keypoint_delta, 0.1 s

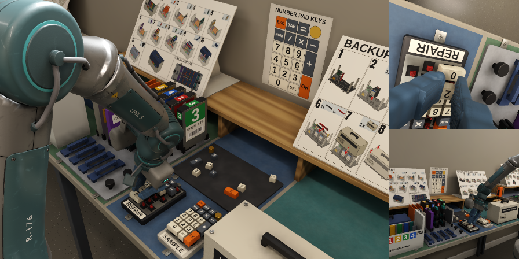R -137 640 680, -28 92 29, -64 -40 66, 13. Base. Camera 699, 0 57 82, 100 0 0

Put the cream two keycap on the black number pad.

R499501502499498500505503494 B500500500
